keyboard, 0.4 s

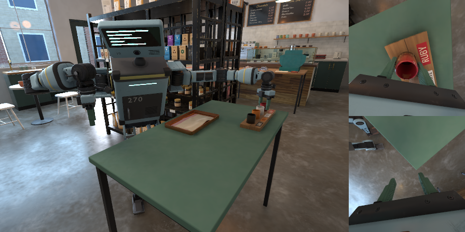R -369 285 752, -1 100 -1, 34 -1 -94, 60. L 603 391 1201, 1 100 0, 32 0 -95, 53. Base. Camera 437, -1 34 94, 100 3 0

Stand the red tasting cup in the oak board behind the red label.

L> z13
